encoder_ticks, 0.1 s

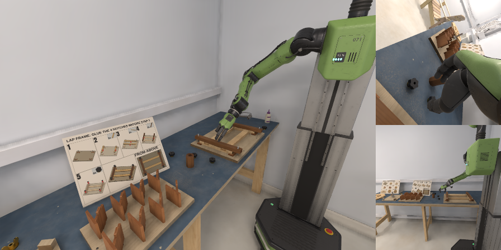R joints -33 53 109 -35 29, 372 -437 142, 16 -41 -90, 98 18 9, 49, tips 15 15 124, 24 78 125, 6 79 125, -10 40 66. Torso joints 898. Base. Camera 1137 -6 567, -70 -61 -37, -65 76 -3
1671,2655,3289,1653,2375,49,15,15,124,24,78,125,6,79,125,-10,40,66,898,0,0,2048

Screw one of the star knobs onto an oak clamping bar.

1669,2655,3290,1652,2376,49,15,15,124,24,79,125,6,79,125,-10,40,65,898,18,0,2047
